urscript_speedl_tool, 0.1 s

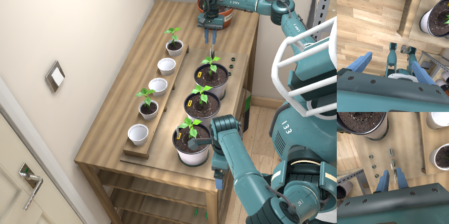R 68 1120 1297, -6 98 -20, -96 0 29, 22. L 59 985 560, 0 100 0, 30 0 96, 110. Base. Camera 2111, -9 78 62, 99 11 0

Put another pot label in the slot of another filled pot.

speedl(in_tool([0.002, -0.005, 0.090, 0.00, 0.00, 0.00]), a=5) # right
rq_move(212) # right
speedl(in_tool([0.000, 0.000, 0.000, 0.00, 0.00, 0.00]), a=5) # left
rq_move(0) # left
set_base([0.000, 0.000, 0.00])
